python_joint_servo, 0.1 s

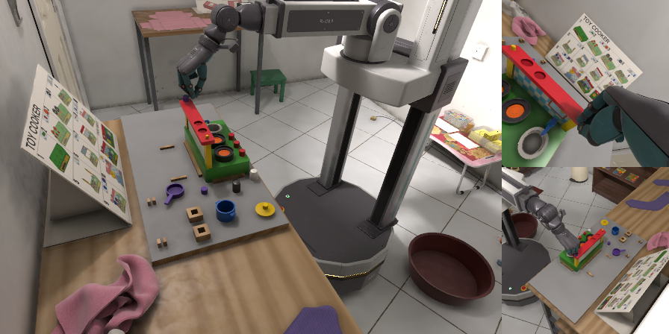R joints 16 92 23 7 -56 -12, 646 -135 1015, 0 0 -100, 99 -11 0, 0, tips 15 43 121, 24 52 120, 6 51 122, -8 30 71, -17 31 63. Torso joints 695. Base. Camera 1080 712 1473, -49 -62 -61, -81 59 4
arm.servo_j([0.279, 1.610, 0.023, 0.124, -0.971, -0.208])
arm.gripper.move(0.000)
arm.move_thumb(0.015, 0.043, 0.121)
arm.move_index(0.024, 0.052, 0.120)
arm.move_middle(0.006, 0.051, 0.122)
arm.move_ring(-0.008, 0.030, 0.071)
arm.move_little(-0.017, 0.031, 0.063)
torso.move(0.695)
base.move(0.000, 0.000, 0.000)

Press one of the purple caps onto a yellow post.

arm.servo_j([0.280, 1.631, 0.030, 0.124, -0.992, -0.207])
arm.move_thumb(0.015, 0.047, 0.120)
arm.move_index(0.024, 0.051, 0.120)
arm.move_ring(-0.008, 0.030, 0.069)
arm.move_little(-0.016, 0.032, 0.064)
